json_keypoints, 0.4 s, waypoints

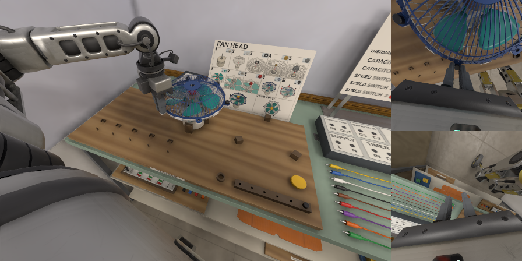R 209 -366 262, 1 -1 -100, -76 65 -1, 25. L 373 345 172, 1 -1 -100, -32 -95 0, 13. Base. Head 32 47. Camera 107 42 476, 58 36 -73, 53 -85 0
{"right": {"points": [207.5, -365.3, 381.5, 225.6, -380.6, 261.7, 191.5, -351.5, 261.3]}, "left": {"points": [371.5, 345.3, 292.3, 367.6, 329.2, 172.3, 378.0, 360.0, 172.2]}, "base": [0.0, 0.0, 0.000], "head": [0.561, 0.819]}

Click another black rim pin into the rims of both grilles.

{"right": {"points": [208.0, -364.8, 382.0, 226.1, -380.1, 262.3, 192.0, -351.1, 261.8]}, "left": {"points": [376.4, 344.3, 297.3, 373.1, 334.1, 177.4, 379.5, 353.1, 177.3]}}
